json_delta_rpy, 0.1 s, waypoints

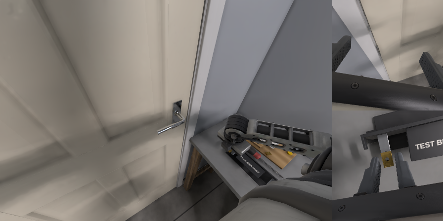R 261 -431 867, 3 -35 -94, -100 -8 0, 24. L 222 445 1327, 83 -15 -54, -34 -90 -28, 110. Base. Head -26 41. Camera 116 -37 1365, 68 -33 -66, -44 -90 0

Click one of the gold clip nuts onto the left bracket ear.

{"right": {"position": {"x": -0.1, "y": -0.5, "z": 0.3}, "rotation": {"roll": 1.0, "pitch": 0.1, "yaw": 0.0}}, "left": {"position": {"x": -0.2, "y": 0.0, "z": 0.1}}, "base": {"forward": -0.4, "left": 0.1, "turn_left": 0.0}, "head": {"pan": 0.1, "tilt": 0.0}}
